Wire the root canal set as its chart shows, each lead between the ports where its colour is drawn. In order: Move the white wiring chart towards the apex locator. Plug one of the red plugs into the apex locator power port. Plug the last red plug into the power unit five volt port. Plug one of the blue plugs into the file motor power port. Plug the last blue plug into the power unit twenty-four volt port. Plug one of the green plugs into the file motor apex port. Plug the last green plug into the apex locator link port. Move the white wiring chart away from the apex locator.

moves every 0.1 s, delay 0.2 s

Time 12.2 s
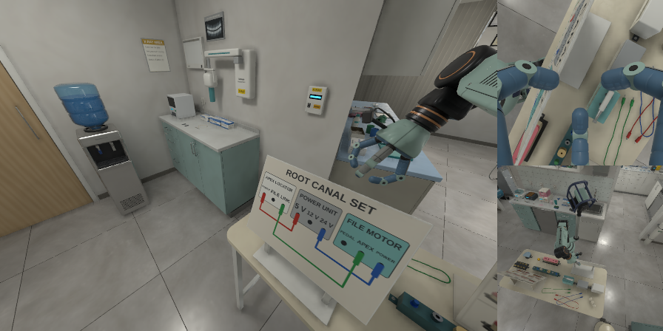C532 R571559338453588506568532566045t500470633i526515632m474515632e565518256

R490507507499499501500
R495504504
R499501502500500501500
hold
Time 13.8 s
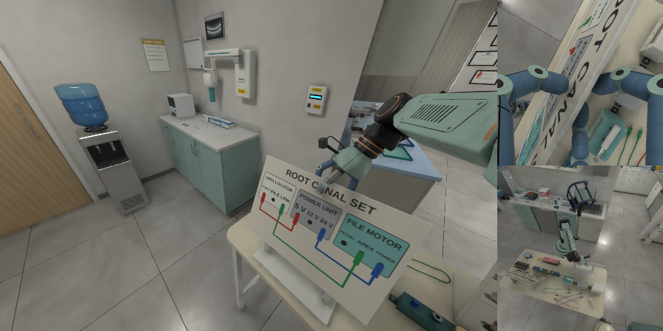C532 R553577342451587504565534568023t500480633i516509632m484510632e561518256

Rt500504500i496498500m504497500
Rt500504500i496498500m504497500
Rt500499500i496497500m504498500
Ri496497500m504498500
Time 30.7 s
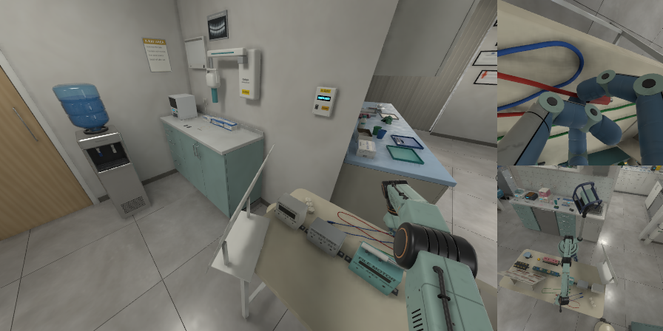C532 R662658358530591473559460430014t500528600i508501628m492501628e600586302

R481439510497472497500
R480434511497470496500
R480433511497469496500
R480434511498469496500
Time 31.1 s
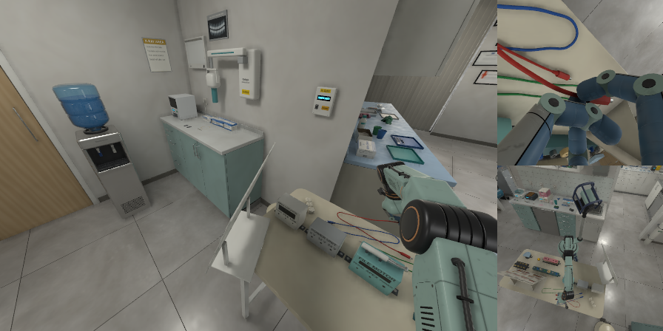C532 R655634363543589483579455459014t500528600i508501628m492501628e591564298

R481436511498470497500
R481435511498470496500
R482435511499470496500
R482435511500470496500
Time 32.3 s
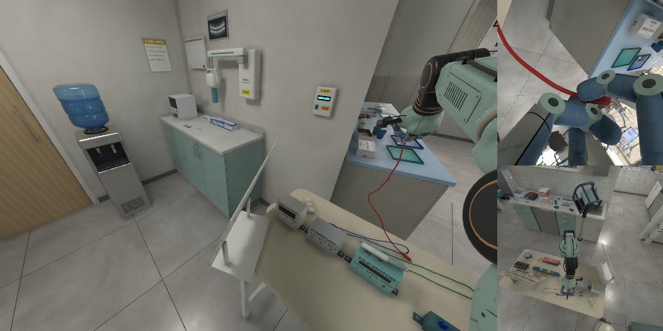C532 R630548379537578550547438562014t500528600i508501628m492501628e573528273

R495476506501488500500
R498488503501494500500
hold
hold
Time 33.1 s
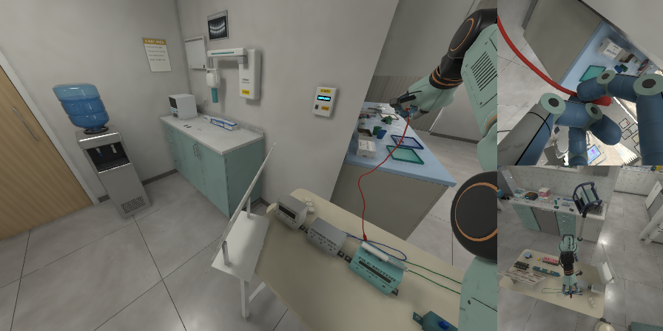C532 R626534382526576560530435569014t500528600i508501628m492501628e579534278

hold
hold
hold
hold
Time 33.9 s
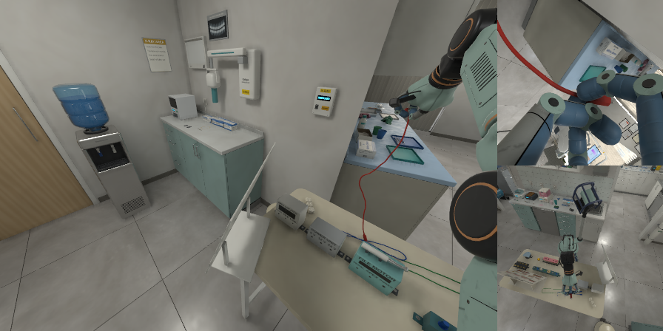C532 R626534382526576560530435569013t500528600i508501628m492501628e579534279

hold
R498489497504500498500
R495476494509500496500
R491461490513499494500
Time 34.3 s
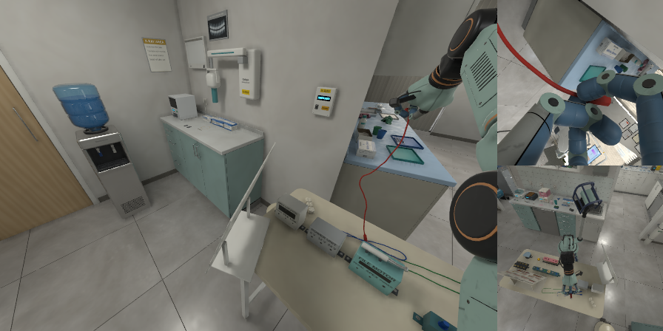C532 R626534382526575560530434569014t500528600i508501628m492501628e579534278

R489451489516499493500
R488447487516499493500
R485447484515499493500
R482446481514498494500
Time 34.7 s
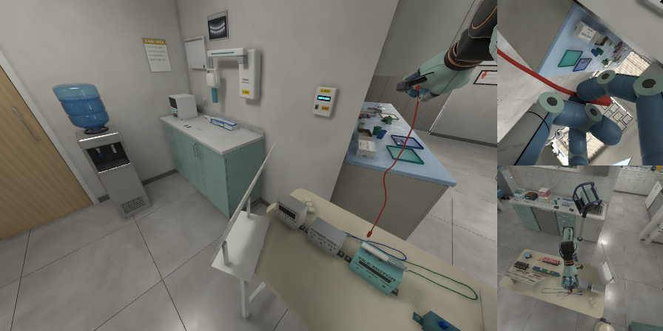C532 R623515378532559574523419554014t500528600i508501628m492501628e572524266

R480448478512497496500
R479457476506497498500
R477469475500497500500
R473484472493496502500
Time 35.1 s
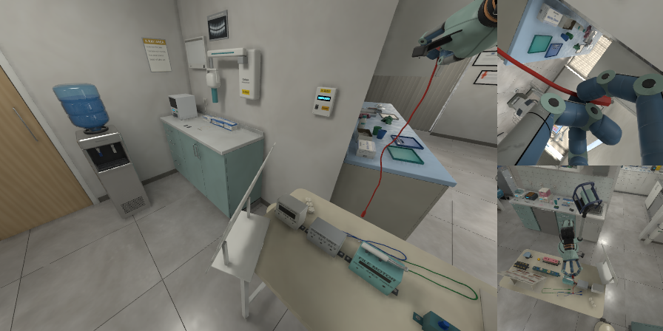C532 R615492370533541585515409539014t500528600i508501628m492501628e565517253

R470494468488495504500
R471498468487495505500
R472500469487495505500
R471501469488495504500
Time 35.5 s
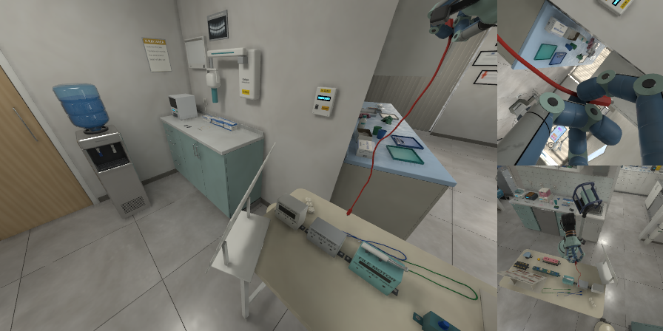C532 R602486357526552582515414549014t500528600i508501628m492501628e562516249

R471501468490495503500
R472501469491495502500
R475501471492496502500
R478500476492496502500
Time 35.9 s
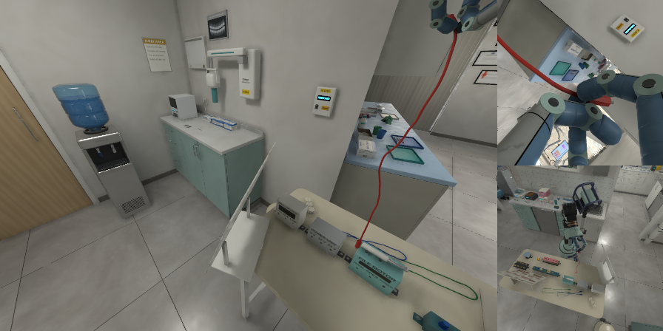C532 R590486343518565574515424563014t500528600i508501628m492501628e560515247

R479500478492497502500
R481501481492498502500
R483501482492498502500
R487505486492499502500
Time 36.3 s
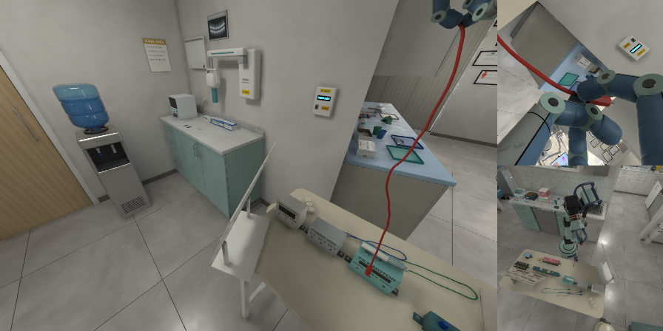C532 R580486332513573568513431571014t500528600i508501628m492501628e558514244

R490511489493499501500
R492517491494500501500
R492520491495500501500
R496518495494500501500
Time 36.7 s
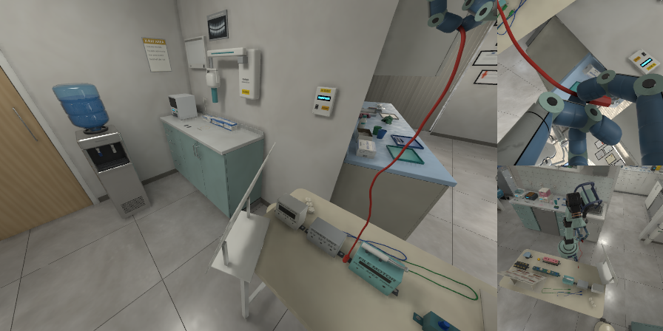C532 R574490326511579560513439578014t500528600i508501628m492501628e558514244

R499513499493500502500
hold
R500502501
hold
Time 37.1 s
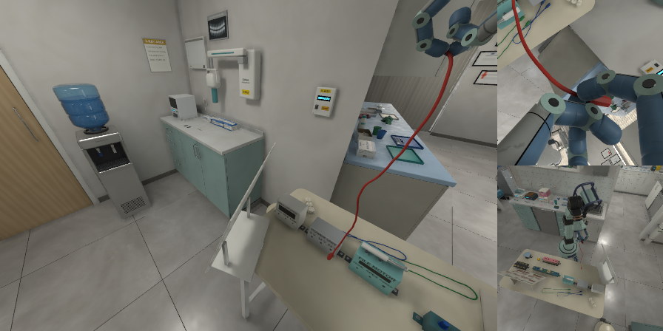C532 R573497324509584553515446583014t500528600i508501628m492501628e556513239

hold
R501500500499500500500
R501502501
R499509501500501500500
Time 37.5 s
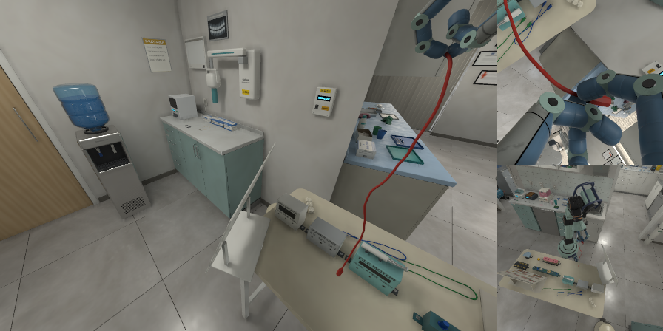C532 R573497324509585553515447583014t500528600i508501628m492501628e556513239

R498519501500502501500
R497530501500503502500
R497540502499504503500
R497550503499506503500
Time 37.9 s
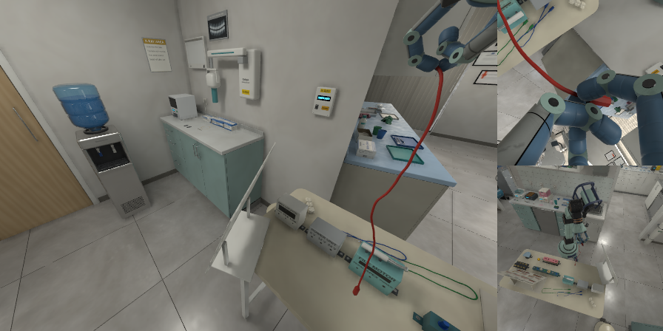C532 R573503325509585552517448583014t500528600i508501628m492501628e555512235

R496557503499507504500
R495561503499506504500
R495561504500506504500
R493561506500507505500
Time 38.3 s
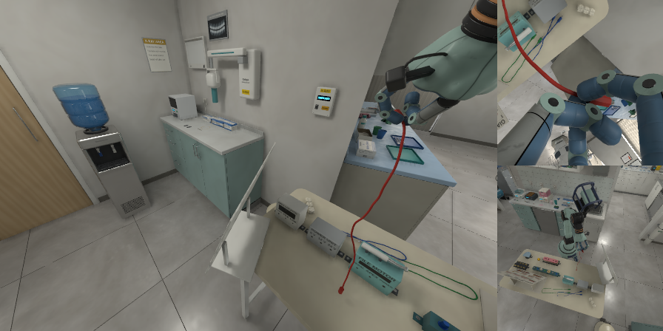C532 R571525326509586549527450582014t500528600i508501628m492501628e552511220

R491560508499507505500
R489558510499507505500
R487558513500507505500
R484557515500507505500
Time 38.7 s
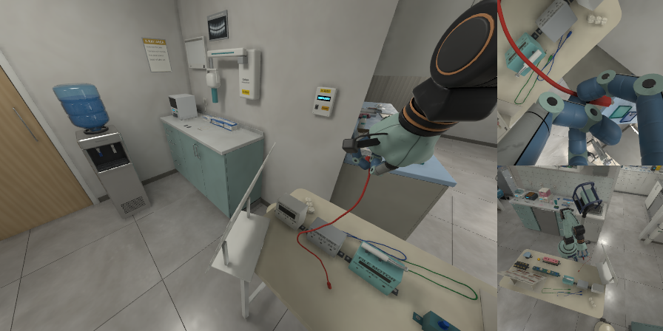C532 R568552329508587548539453579014t500528600i508501628m492501628e553512214

R482556517500507505500
R480554520501507505500
R478553521501507505500
R477551523501507505500
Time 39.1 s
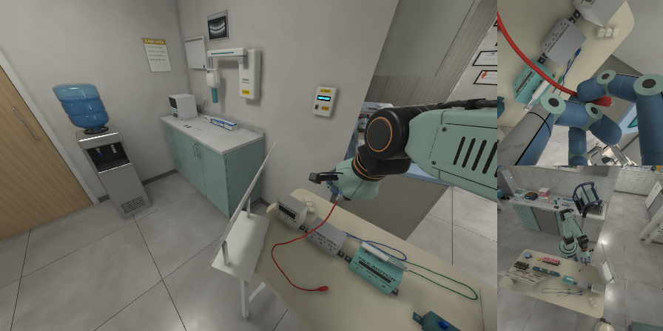C532 R561577336507588547551457574014t500528600i508501628m492501628e555511219

R477552524501507505500
R476552524501507505500
R476551525502507505500
R475551525502507505500
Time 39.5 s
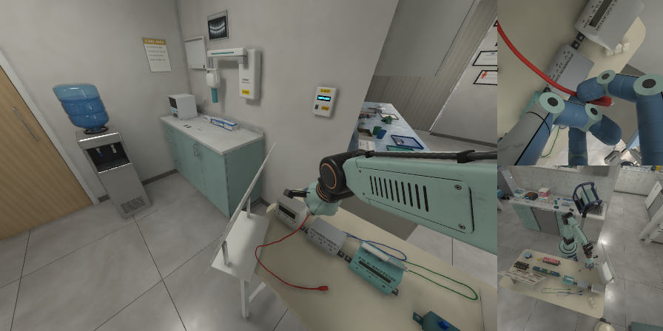C532 R551599346506588546562460568014t500528600i508501628m492501628e556512234

R475550526502506505500
R475550528501505504500
R475549529501504503500
R475547530502504503500
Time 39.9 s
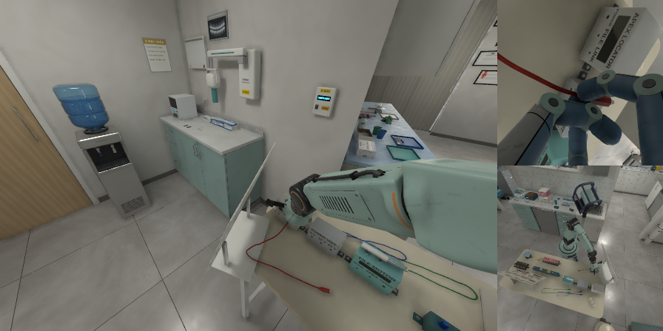C532 R540621357505588547571463561014t500528600i508501628m492501628e552517254

R474547531502503502500
R475543531
R477539530501501501500
R481532526
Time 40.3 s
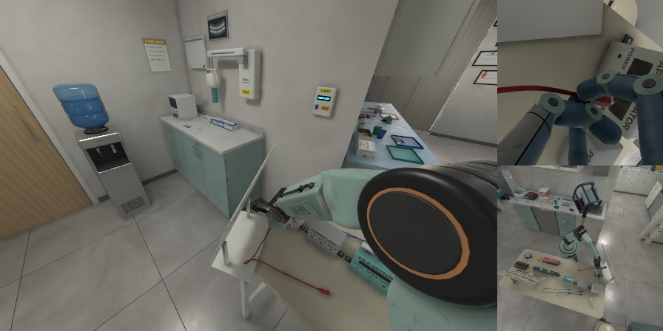C532 R529642369505588548575465557014t500528600i508501628m492501628e546528274

R485524521
R490515515
R495509510
R498503505
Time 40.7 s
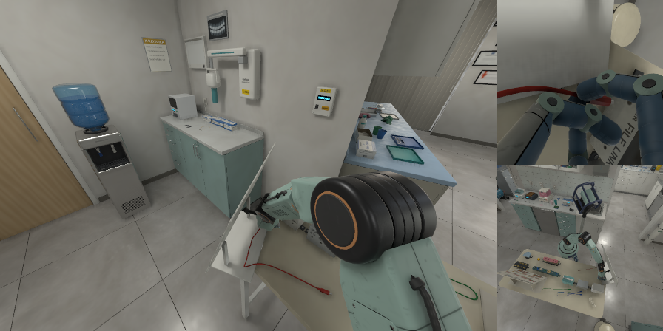C532 R521655379505588548575466556014t500528600i508501628m492501628e540540288

hold
hold
hold
hold
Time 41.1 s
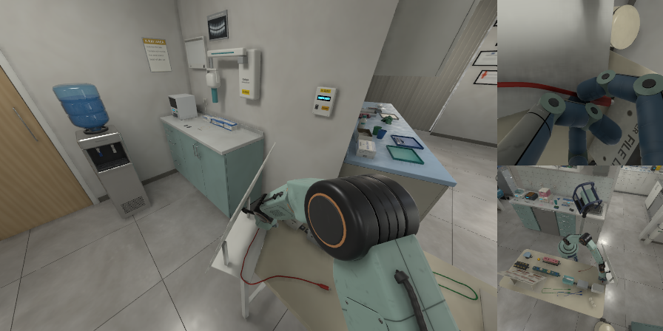C532 R520657381505587548576465556014t500528600i508501628m492501628e538543290

R502500501
R505500502500499501500
R506500502499499501500
R506500502499500501500
R505500502499500501500
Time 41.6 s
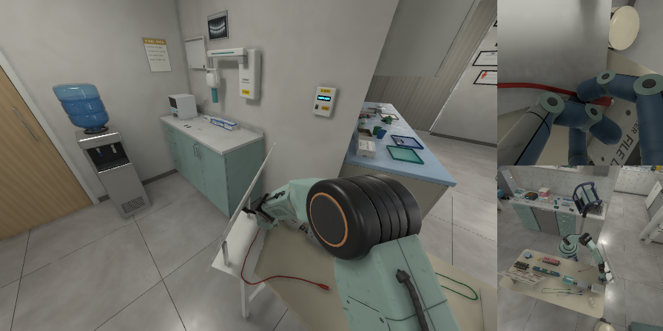C532 R521657381503587548575466556014t500528600i508501628m492501628e539542290

R505500502499500501500
R505500502499500501500
R506500502
R506499503499500501500
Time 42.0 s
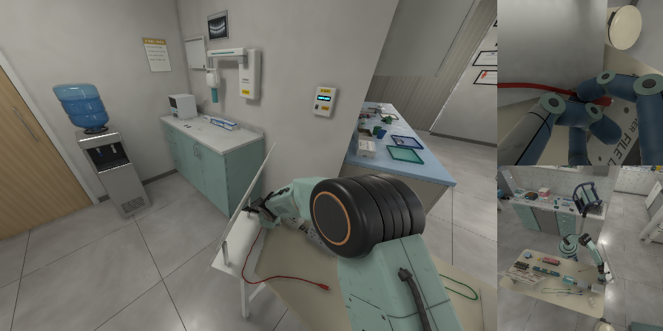C532 R524657382502588547576468557014t500528600i508501628m492501628e541543291

R505499503
R505500502499499501500
R505500502
R506500502499500501500
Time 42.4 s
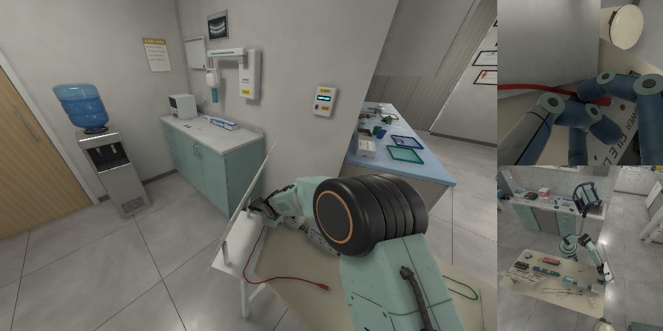C532 R526656383501589546576469558014t500528600i508501628m492501628e542543291

R505500502
R505500503
R505500503
R505500503
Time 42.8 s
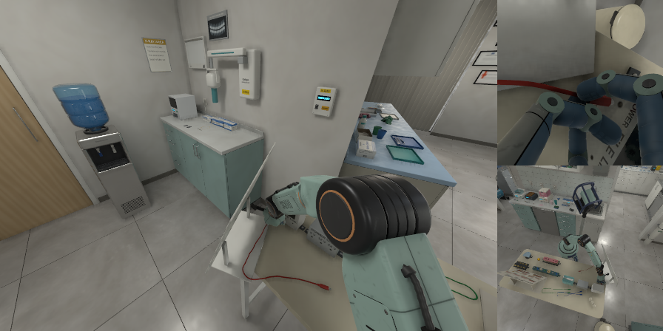C532 R528657384500589545576471558014t500528600i508501628m492501628e543543292

R504500504
R504500504
R504500503501501498500
R504500503504502495500
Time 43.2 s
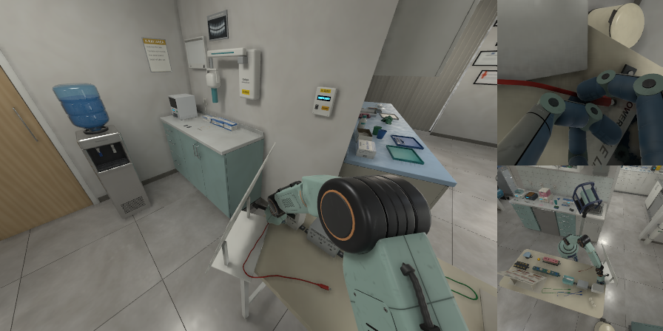C532 R530656386500589545576471558014t500528600i508501628m492501628e544544292

R504501504506503494500
R504501504507504493500
R504501505507503493500
R504500506506502495500
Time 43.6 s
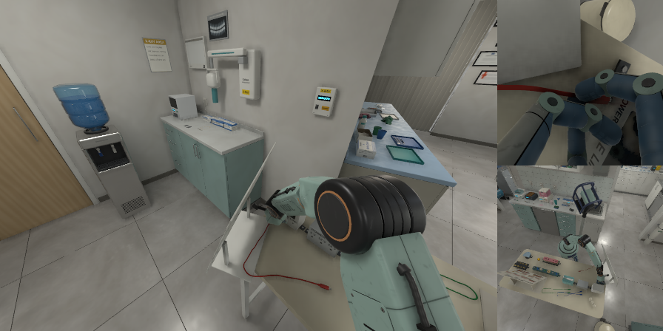C532 R532657387508586550576462554014t500528600i508499626m492499627e543544293

R506500506504502496500
R507500506
R507500507501501499500
R508500507t500499499m509504497
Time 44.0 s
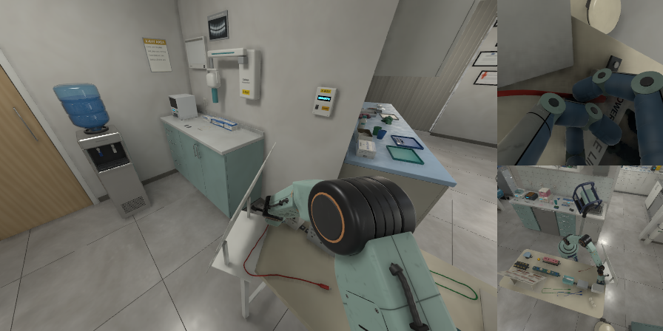C532 R533657388515582556574453548014t500528600i508497625m492497625e541545293

R508501507i491504497
R508501507
R509501508t500500501
Rt500501502
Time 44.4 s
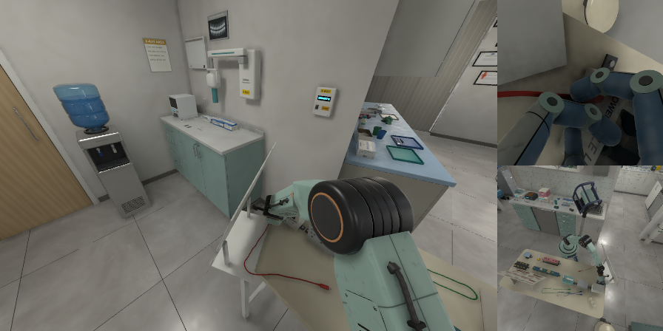C532 R534656390516581556574453548015t500527599i508495623m492495624e542546294

Rm508505499
R506501504
R504501503
R502501501
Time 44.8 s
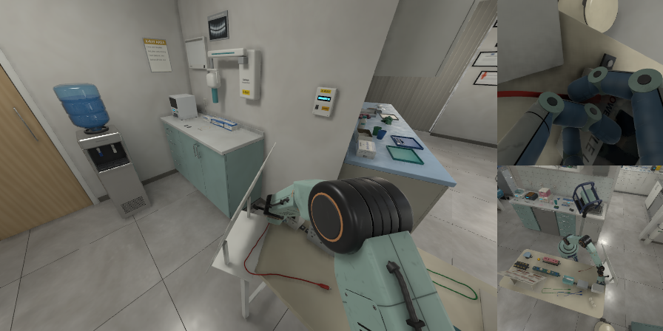C532 R535656391516581556574452548017t500528601i508493622m491493623e542546294

R501501500
R500501499
R499501498
R498501497
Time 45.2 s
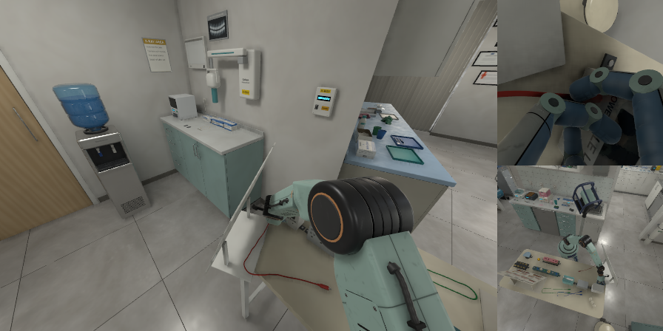C532 R534656390516581556574452547016t500528601i508495624m491495624e541546294

R498501497
R498500498
Rt500500501m508501496
R499500499t500500502i491501495m508501496
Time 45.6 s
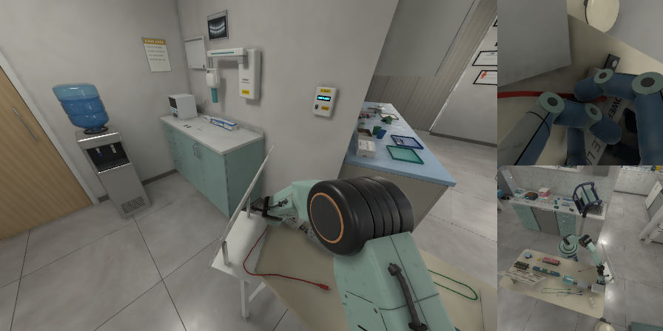C532 R533657388516581556574453547014t500528601i508499626m492499626e541545293

Rt500500501i491500494m508502496
Rt500498501i493501499m505503501
R501499500t500474522i509509506m491509506
R502498501t500457530i511511507m490510507
